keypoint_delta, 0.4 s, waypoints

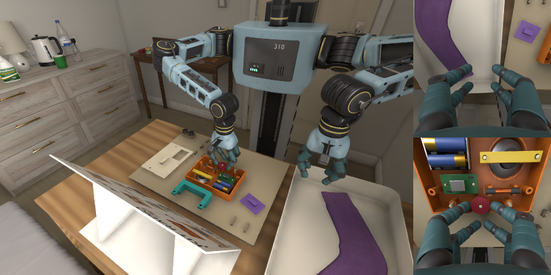R 41 516 559, 1 100 1, -84 0 54, 32, tips 19 -27 131, 19 22 131, -19 10 128, -19 -9 127. L 269 409 389, 2 100 3, -85 0 53, 32, tips 19 24 131, 19 -24 131, -19 -24 131, -19 24 131. Base. Camera 563, -3 59 81, 100 4 0

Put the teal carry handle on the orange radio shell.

R494477494507501502492501498t500500500i500505499m500516503r500484503 L500500500496500502504500497t500500500i500499500m500500500r500500500 B500500500
